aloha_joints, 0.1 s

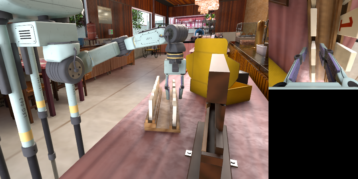R joints -82 99 78 114 -103 -97 -134, 625 179 868, 0 0 -100, -98 -19 0, 39. Torso joints 578. Base. Camera 745 -537 1116, -37 88 -30, 93 38 -4
[-1.436, 1.736, 1.364, 1.984, -1.806, -1.688, -2.338, 0.32, 0.578, 0.000, 0.000, 0.000]

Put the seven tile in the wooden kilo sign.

[-1.436, 1.736, 1.364, 1.984, -1.807, -1.688, -2.338, 0.00, 0.578, 0.000, 0.000, 0.000]
